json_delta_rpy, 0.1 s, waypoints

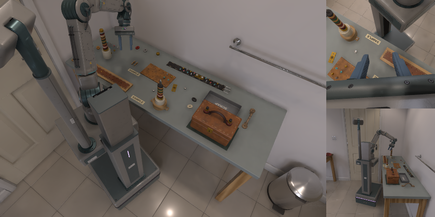R 244 -325 282, -50 37 -78, 60 80 -1, 49. Base. Camera -650 170 1118, 42 -38 -82, -64 -77 3

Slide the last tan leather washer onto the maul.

{"arm": {"position": {"x": 44.7, "y": 4.3, "z": 0.5}, "rotation": {"roll": -0.1, "pitch": 0.0, "yaw": 13.9}}, "base": {"forward": -0.2, "left": 0.0, "turn_left": 0.0}}
